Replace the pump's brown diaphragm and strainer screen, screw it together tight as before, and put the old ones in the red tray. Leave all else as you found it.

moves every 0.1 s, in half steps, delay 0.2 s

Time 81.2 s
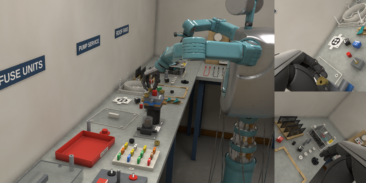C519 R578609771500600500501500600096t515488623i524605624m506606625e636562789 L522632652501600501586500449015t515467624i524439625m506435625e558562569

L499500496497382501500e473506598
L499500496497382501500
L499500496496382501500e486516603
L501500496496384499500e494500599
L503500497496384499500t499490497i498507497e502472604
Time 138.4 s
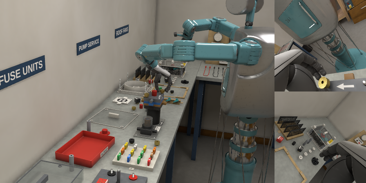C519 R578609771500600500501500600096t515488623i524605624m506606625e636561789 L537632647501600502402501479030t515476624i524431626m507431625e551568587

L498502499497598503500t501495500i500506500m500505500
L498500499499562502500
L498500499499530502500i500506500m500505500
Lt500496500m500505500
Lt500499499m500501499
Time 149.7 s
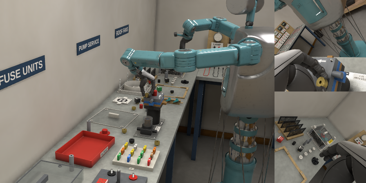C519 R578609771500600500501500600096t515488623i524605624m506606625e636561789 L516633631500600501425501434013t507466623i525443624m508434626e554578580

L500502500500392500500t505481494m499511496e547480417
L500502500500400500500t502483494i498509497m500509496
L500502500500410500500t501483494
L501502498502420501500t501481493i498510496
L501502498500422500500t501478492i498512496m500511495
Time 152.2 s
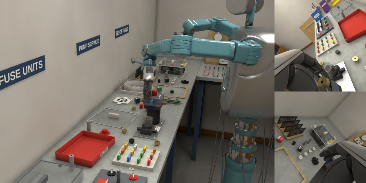C519 R578609771500600500501500600096t515488623i524605624m506606625e636561789 L516633632500600500494500600019t516471624i525438625m505435625e550565599

Lt500504500i499496500m501498500
Lt500501500
L499500502502520501500e502480494
L500498500502564501500e504462476
L503496499500600500500
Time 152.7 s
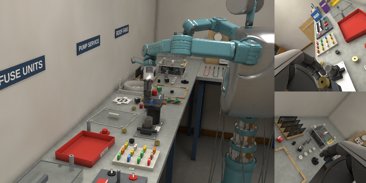C519 R578609771500600500501500600096t515488623i524605624m506606625e636561789 L516633632500600500495500600030t515476624i524430625m506431625e550565599

L503498499500614500500
L500498500500614500500
L502498501500614500500
L502498501500614500500e531488403
L503498499502614501500
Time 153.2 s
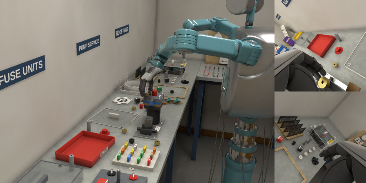C519 R578609771500600500501500600096t515488623i524605624m506606625e636561789 L516632632500600500570500572030t515476624i524431625m506431625e553558585

L503500499500614500500
L501500498500614500500
Re498500499 L499500497501606498500e538502437
Re498500499 L499500497503586499500e526486467
L496498499502568501500
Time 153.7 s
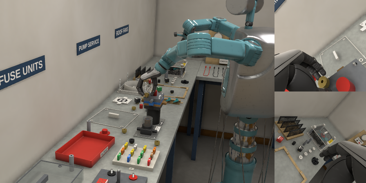C519 R578609771500600500501500600096t515488623i524605624m506606625e636561789 L517632632500600499597500475030t515476624i524431625m506431625e563558561

L496500499500562500500
L496500499500560500500e504518489
L496500499500560500500e502544488
L499502497500560500500e496556492
L500500500500564500500
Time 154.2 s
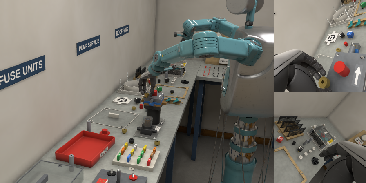C519 R578610771500600500501500600096t515488623i524605624m506606625e636561789 L516632632500600500561500421030t515476624i524431625m506431625e567557556

L500500500500574500500
L500498500500586500500
L500500500500596500500
L499502502502606501500
L499504502500612500500e453514600
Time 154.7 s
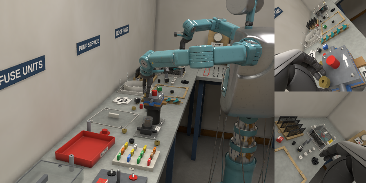C519 R578609771500600500501500600096t515488623i524605624m506606625e636561789 L516632631500600499503499400030t515476624i524431625m506431625e563568559

L500504500500616500500
L499502502499616502500
L500504500497616501500
L501504498496600501500t500494500i500505500m501503501e487498606
L503502499496564501500m501497501
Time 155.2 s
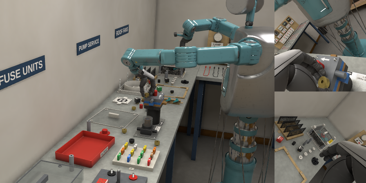C519 R578609771500600500501500600096t515488623i524605624m506606625e636561789 L516632632500600502418501443029t515476624i524431625m506433625e552574585

L501500498497530503500t500495500i500505500
L499500497497510503500t500499500i500501500m500501500
Lt500496498i500501499m500504499
Lt501491497i499503498m500506498
Lt501486496i499506498m500507498
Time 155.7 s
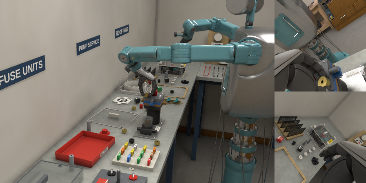C519 R578609771500600500501500600096t515488623i524605624m506606625e636561789 L516633632500600501400500491021t515471625i524436626m506434625e550574600

L500500500500496500500
L500500500500458500500t501488497
L501500498500414500500
L501500498500390500500t501490497i499504499e519494384
L500500500500384500500t503489497
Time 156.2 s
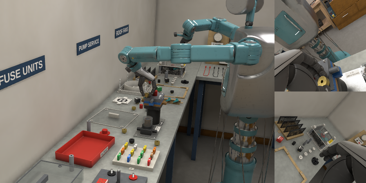C519 R578609771500600500501500600096t515488623i524605624m506606625e636561789 L516633632500600500402500480017t515469624i524437624m507437625e550574597

L500500500500384500500i499505499m499507497
L501500498502384501500e547482387
L501500498502390501500
L501500498500396500500e544468428
L500500500500408500500
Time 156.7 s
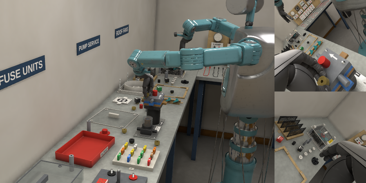C519 R578609771500600500501500600096t515488623i524605624m506606625e636561789 L516633632500600499466499406017t516469624i524437625m506437625e558571567

L500500500501422503500e526462469
L500500500501432503500
L502500501500436500500
Re501500498 L502500501501436498500e506496494
L502500501501434498500e502524494
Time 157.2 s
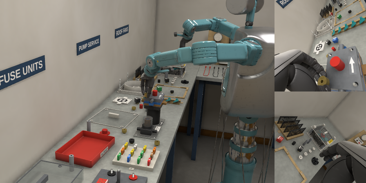C519 R578609771500600500501500600096t515488623i524605624m506606625e636561789 L516633632499600500543500410017t516469624i524437625m506437625e566563555

L500500500500430500500e499530496
L500500500500420500500
L500500500500406500500
L499500502500396500500
L499500502500388500500e451502581
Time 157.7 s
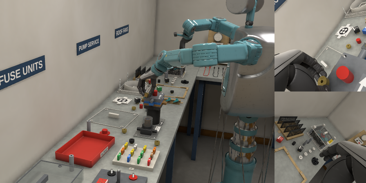C519 R578609771500600500501500600096t515488623i524605624m506606625e636561789 L517633632500600500588500452017t516468624i524437625m506437625e566565555

L498500499498384499500
L498500499498382499500
L498500499498382499500t500489497e463512602
L500500500498384499500e471500598
L500500500498384499500e480478597
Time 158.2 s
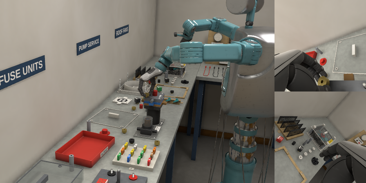C519 R578609771500600500501500600096t515488623i524605624m506606625e636561789 L516633632500600501588499547017t516469624i524437625m506437625e555567574

L500500500499384497500e488462597
L500498500498402499500t501493498i500502499m500503499e496466581
L500498500498438499500t500499500i500501500m500501500
L500498500500472500500t500501500i500499500m500499500
L500500500500490500500t500502500i500498500m500499500
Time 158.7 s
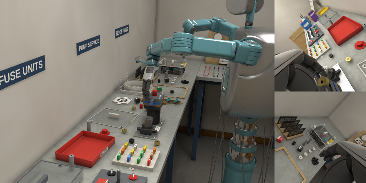C519 R578609771500600500501500600096t515488623i524605624m506606625e636562789 L516633632500600500507500600017t515469624i524437625m506437625e551562598

Lt501502500i500498500m500498500
Lt501502500i500497500m500497500
L500500500t500503500
Lt500503500i500497500m500497500
L500500500500506500500
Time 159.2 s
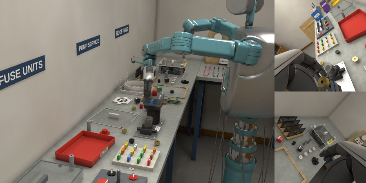C519 R578609771500600500501500600096t515488623i524605624m506606625e636562789 L516632632500600500494500600023t515472624i524434625m506434625e550563600

L500500500500542500500e505478480
L500498500500586500500i500499500m500499500
L503496499500610500500
L503498499500614500500
L500498500500614500500e520474416
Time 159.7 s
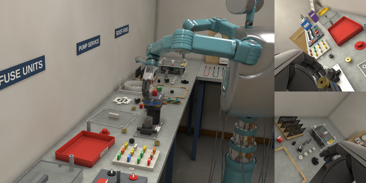C519 R578609771500600500501500600096t515488623i524605624m506606625e636561789 L516632632500600500525500597029t515475624i524431625m506431625e551559596

L502498501501614498500
L504498499501614498500
L503500499502614501500
L501500498502614501500
L499502497500612500500
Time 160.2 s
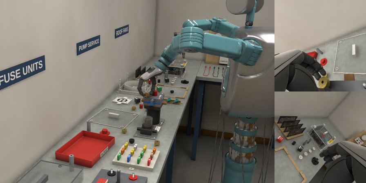C519 R578609771500600500501500600096t515488623i524605624m506606625e636561789 L516632632500600500596500527029t515475624i524431625m506431625e557555574

L499500497500596500500
L497500497501576498500
L498500499501566498500
L498500499502564501500
L496500499502562501500e499522491
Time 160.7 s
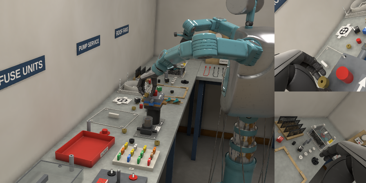C519 R578609771500600500501500600096t515488623i524605624m506606625e636561789 L517632632501600499580499441029t515475624i524431625m506431625e566557557

L496500499500560500500e499548491
L499500497500562500500
L501500498500568500500
L500500500499580502500
L499500502500592500500
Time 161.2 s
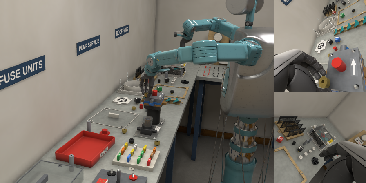C519 R578609771500600500501500600096t515488623i524605624m506606625e636562789 L516632632501600500537500407029t515475624i524431625m506431625e566564555

L499502502500604500500
L499504502500612500500e453520594
L500504500500614500500
L500502500499616502500
L500504500499616502500e471506623
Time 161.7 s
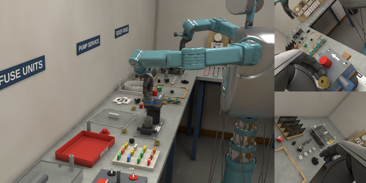C519 R578609771500600500501500600096t515488623i524605624m506606625e636562789 L516632632500600500454500411029t515475624i524431625m506431625e557572570

L500502500497610501500t500498500i500502500m501502500
L503502499496578501500t500495500i500504500m501497501
L503502499496542501500
L499502497497518503500t500496500i500504500
Lt500501500i500504500
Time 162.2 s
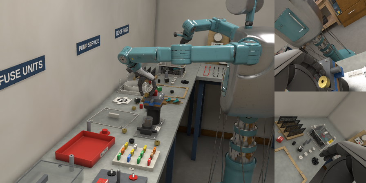C519 R578610771500600500501500600096t515488623i524605624m506606625e636561789 L516632632501600502401501484024t515473624i524433625m506436624e550574598

L498500499497500501500i500504500
Lt501496499i499500500m500502500
Lt501490498i499502499m500504499
hold
Lt500495499i500502499m500501500
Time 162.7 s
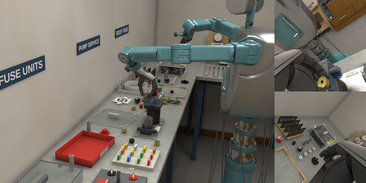C519 R578609771500600500501500600096t515488623i524605624m506606625e636561789 L516633632501600500400501491022t515472624i524437625m506433625e550574600

L502500501500492500500t501494499i500504499m500502500
L501500498500454500500t501493498i499505499
L501500498500412500500t501491498m500503499e510492410
L501500498500390500500
L503500499500384500500t503490497i499506498m499503498
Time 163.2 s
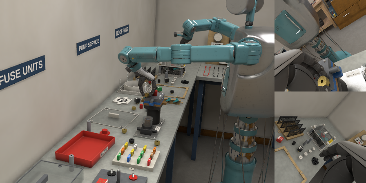C519 R578610771500600500501500600096t515488623i524605624m506606625e636561789 L516633632500600500402500478018t514469624i524437625m506436625e550574597

L503500499500384500500t503488497i499507498m499504498e543488375
L502500501502384501500
L502500501502390501500t503487497i499508498m500505499
L500500500500396500500e543468430
L500500500500410500500
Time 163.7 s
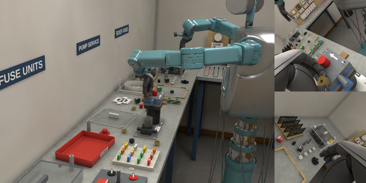C519 R578609771500600500501500600096t515488623i524605624m506606625e636561789 L516633632500600499468499405017t514468624i524437625m506436624e559571567

L502500501502424501500e522460474
L500500500502432501500
L502500501500436500500e511474491
L502500501501436498500e507502492
L501502503501432498500
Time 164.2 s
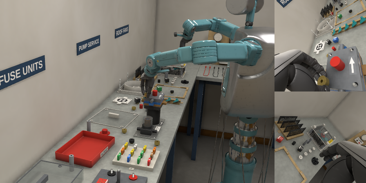C519 R578609771500600500501500600096t515488623i524605624m506606625e636562789 L516633632500600500544500410017t514468624i524437625m506436625e566562555

L499500502500430500500t505487496m500505498
L499500502500420500500
L499500502500406500500
L499500502500394500500
L497500501499386502500
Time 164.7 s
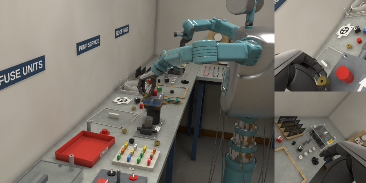C519 R578609771500600500501500600096t515488623i524605624m506606625e636561789 L517633632501600500588499453016t514468624i524436625m506436625e566563556

L497500501497384501500e451504593
L497500501498382499500
L497500501498382499500e465506602
L497500501498382499500
L498500499498384499500e481500593
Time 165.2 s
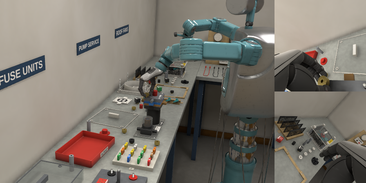C519 R578609771500600500501500600096t515488623i524605624m506606625e636562789 L516633632500600501587500549017t515469624i524437625m506437624e555565575

L498500499499384497500e488472595
L498500499499404497500t502493498i499503499m500502499e495472576
L498498499498440499500t500499500i500499500m500499500
L500498500500472500500t500501500
L500500500t501501500i500498500m500499500
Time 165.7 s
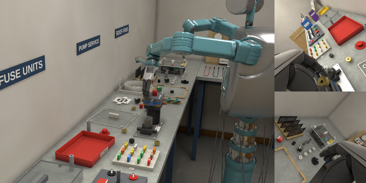C519 R578609771500600500501500600096t515488623i524605624m506606625e636561789 L516633632500600500507500600017t514469624i524437625m506437624e551562598

Lt501502500i500498500m500498500
Lt501502500i500497500m500497500
Lt501505500i500496500m500495500
Lt501503500m500497501
hold
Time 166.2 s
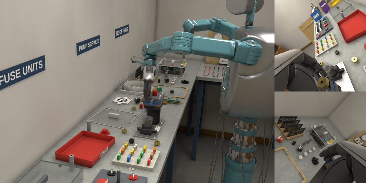C519 R578609771500600500501500600096t515488623i524605624m506606625e636561789 L516632632499600500495500600023t514473625i524434625m506434625e551562600

L500500500500524500500
L500498500500568500500e505474468
L503498499500602500500
L503496499500614500500
L502498501500614500500e518472422
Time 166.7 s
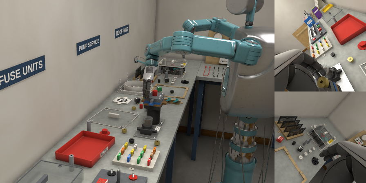C519 R578610771500600500501500600096t515488623i524605624m506606625e636561789 L516632632500600500517500599029t515476625i524431625m506431626e551560597

L502498501500614500500
L502498501500614500500
L503500499501614498500
L501500498501614498500
L501500498500614500500
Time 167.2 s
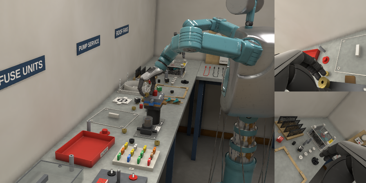C519 R578609771500600500501500600096t515488623i524605624m506606625e636561789 L516632632500600500594500535029t515476625i524431625m506431626e556555576

L499500497500604500500
L499498497502584501500
L498500499503568499500
L496500499500564500500
L496500499500562500500e503512492
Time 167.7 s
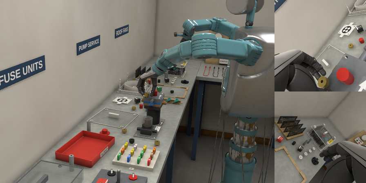C519 R578609771500600500501500600096t515488623i524605624m506606625e636561789 L517632632500600499583499444029t515476625i524431625m506431626e566557557

L498500499500562500500e501536492
L499500497500562500500e495548496
L499500497500564500500
L500502500500574500500
L499500502502586501500
